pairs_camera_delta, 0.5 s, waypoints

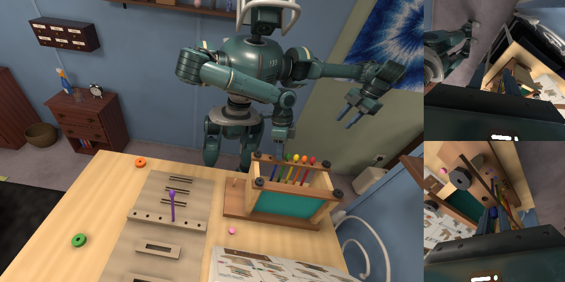R 248 52 704, 10 90 42, 45 -41 79, 17. L 521 -76 764, -29 72 63, 22 69 -69, 39. Base. Camera 719, 9 -72 -69

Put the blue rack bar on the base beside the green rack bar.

R: position x=+0 y=+0 z=+0 rotation rx=+0.3 ry=+0.1 rz=+0.4 grip=+15 | L: position x=+0 y=+0 z=+0 | base forward=+0 left=+0 turn_left=+0.0
